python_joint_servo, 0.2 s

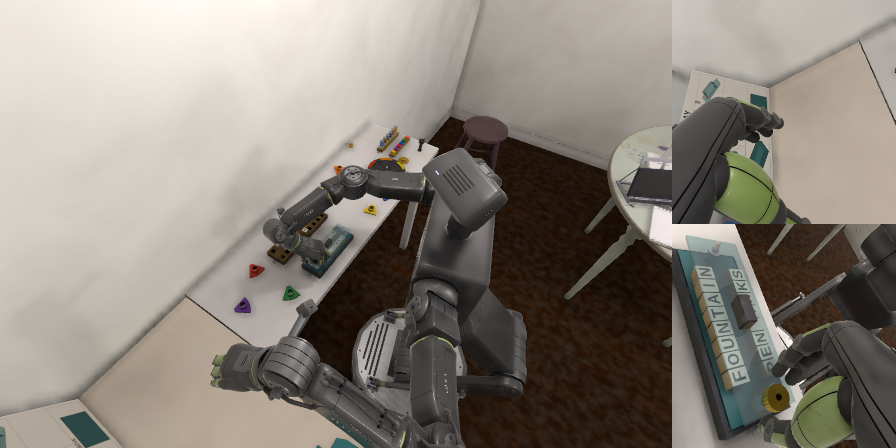R joints 89 -6 -97 55 -66 114 36, 431 19 65, 0 1 -100, -89 -46 -1, 36, tips 15 22 124, 24 72 125, 6 73 125, -10 40 66, -22 39 60. L joints 29 110 7 94 109 -87 6, 350 491 380, 0 0 -100, -100 0 0, 96, tips 15 12 123, 21 -106 124, 4 -106 125, -13 -107 122, -28 -104 102. Torso joints 344. Base. Camera 131 643 1087, 21 -60 -77, -94 -33 0
right.servo_j([1.548, -0.099, -1.689, 0.956, -1.153, 1.988, 0.632])
right.gripper.move(0.036)
right.move_thumb(0.015, 0.022, 0.124)
right.move_index(0.024, 0.072, 0.125)
right.move_middle(0.006, 0.073, 0.125)
right.move_ring(-0.010, 0.040, 0.066)
right.move_little(-0.022, 0.039, 0.060)
left.servo_j([0.503, 1.913, 0.125, 1.646, 1.905, -1.521, 0.112])
left.gripper.move(0.096)
left.move_thumb(0.015, 0.012, 0.123)
left.move_index(0.021, -0.106, 0.124)
left.move_middle(0.004, -0.106, 0.125)
left.move_ring(-0.013, -0.107, 0.122)
left.move_little(-0.028, -0.104, 0.102)
torso.move(0.344)
base.move(0.000, 0.000, 0.000)

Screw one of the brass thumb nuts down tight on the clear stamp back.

right.servo_j([1.611, -0.147, -1.782, 1.074, -1.297, 2.018, 0.242])
right.move_thumb(0.015, 0.021, 0.124)
right.move_index(0.024, 0.073, 0.125)
right.move_little(-0.021, 0.039, 0.060)
left.servo_j([0.498, 1.917, 0.129, 1.644, 1.909, -1.520, 0.112])
torso.move(0.343)
